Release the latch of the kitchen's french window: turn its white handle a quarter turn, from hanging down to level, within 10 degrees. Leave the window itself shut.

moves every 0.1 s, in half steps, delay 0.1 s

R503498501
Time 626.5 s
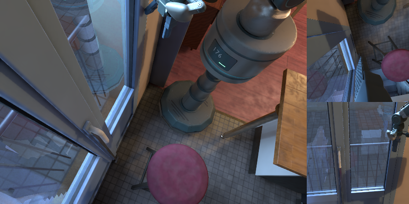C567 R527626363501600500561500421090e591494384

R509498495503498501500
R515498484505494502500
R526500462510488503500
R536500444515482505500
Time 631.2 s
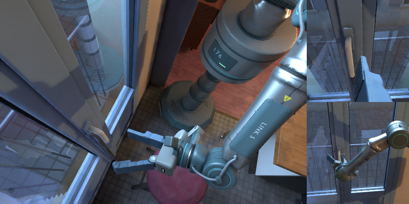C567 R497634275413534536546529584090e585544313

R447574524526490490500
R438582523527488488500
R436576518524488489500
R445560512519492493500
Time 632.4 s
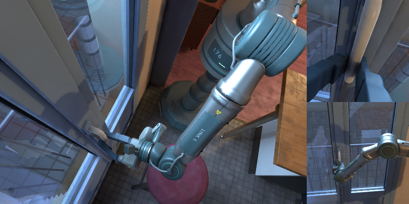C567 R476659279413534535538500593016e570569312

hold
R500498500494500502500
R496498495487500505500
R492498484476500509500
R485496471466500513500
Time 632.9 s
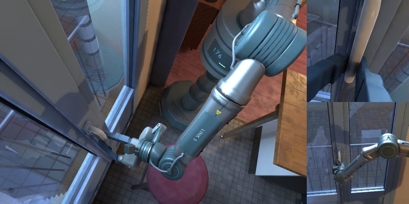C567 R476660279413534535538502592016e570570312

R481494460460498517500
R478492459458498518500
R478488459458498518500
R479484461460498517500
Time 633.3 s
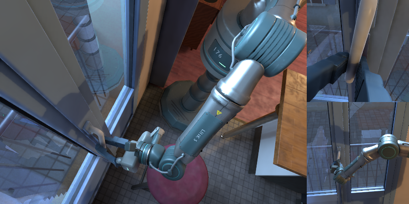C567 R473659273409533527537530588016e570572312

R479480461460498517500
R479476461458498518500
R479472461458498518500
R480470463458498520500
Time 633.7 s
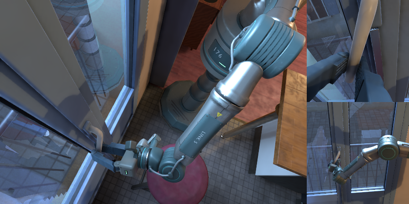C567 R471657267406529519533555577016e570573312

R481466467458498520500
R482464468458498520500
R482460468458498520500
R482458470458498520500
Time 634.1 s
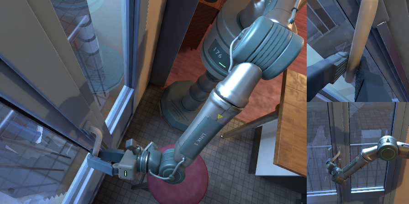C567 R469654262404524513526574562016e570573312

R484454474458500520500
R485452476458500520500
R485450478458500520500
R487448482458498520500
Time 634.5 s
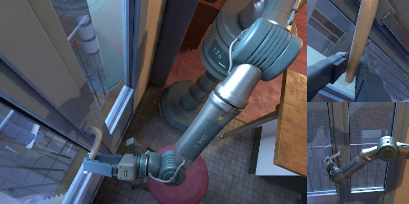C567 R467648257402516508518590540016e570574311

R487446483458498520500
R489444487458500520500
R490444491458500520500
R491444493460500519500
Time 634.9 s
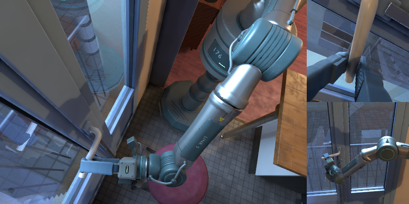C567 R466642254400507504508599515016e570574311

R492452497470500516500
R493460498477500513500
R494468500
hold
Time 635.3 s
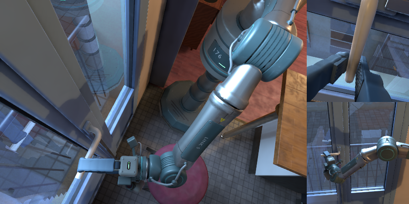C567 R465637253400500503500600496016e570573311

hold
R496486501497502503540
R499498503498500501540
R501504502498500501540
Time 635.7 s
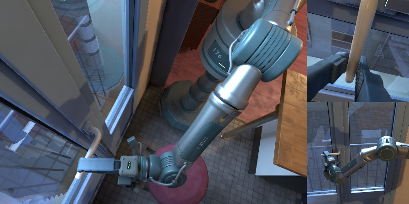C567 R465637253400499503499600496018e570573311

R505510502498500501540
R518514502500500500540
R535514502500500500526
R566508499
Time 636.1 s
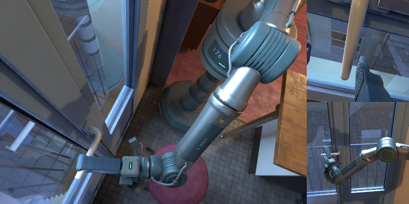C567 R467639253400500503500600496089e571575311

R591506498
R603502500
R597502502
R574500502
